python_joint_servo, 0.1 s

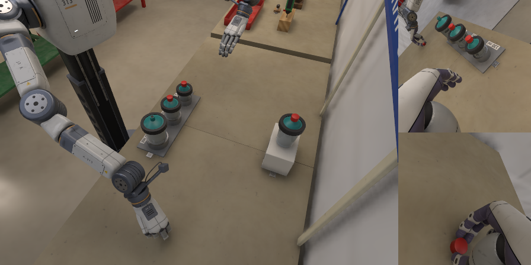R joints 64 21 -75 32 51 -40 36, 772 -297 919, 0 0 -100, 98 -22 0, 21, tips 15 27 124, 24 63 126, 6 63 126, -10 40 66, -21 39 60. L joints 77 75 -84 78 126 -81 -91, 481 450 1093, 0 0 -100, -4 100 0, 96, tips 15 20 118, 21 -114 120, 4 -115 121, -12 -115 117, -28 -112 97. Torso joints 851. Base. Camera 1038 -412 1731, -41 47 -78, 76 65 -1
right.servo_j([1.124, 0.362, -1.312, 0.560, 0.885, -0.700, 0.629])
right.gripper.move(0.021)
right.move_thumb(0.015, 0.027, 0.124)
right.move_index(0.024, 0.063, 0.126)
right.move_middle(0.006, 0.063, 0.126)
right.move_ring(-0.010, 0.040, 0.066)
right.move_little(-0.021, 0.039, 0.060)
left.servo_j([1.341, 1.315, -1.466, 1.360, 2.192, -1.415, -1.583])
left.gripper.move(0.096)
left.move_thumb(0.015, 0.020, 0.118)
left.move_index(0.021, -0.114, 0.120)
left.move_middle(0.004, -0.115, 0.121)
left.move_ring(-0.012, -0.115, 0.117)
left.move_little(-0.028, -0.112, 0.097)
torso.move(0.851)
base.move(0.000, 0.000, 0.000)

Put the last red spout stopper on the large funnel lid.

right.servo_j([1.124, 0.361, -1.312, 0.558, 0.886, -0.700, 0.628])
right.gripper.move(0.005)
right.move_thumb(0.015, 0.031, 0.123)
right.move_index(0.024, 0.062, 0.125)
right.move_middle(0.006, 0.061, 0.125)
right.move_ring(-0.011, 0.040, 0.066)
right.move_little(-0.021, 0.039, 0.059)
left.servo_j([1.341, 1.314, -1.466, 1.359, 2.192, -1.415, -1.583])
left.move_index(0.020, -0.114, 0.119)
left.move_little(-0.028, -0.111, 0.097)
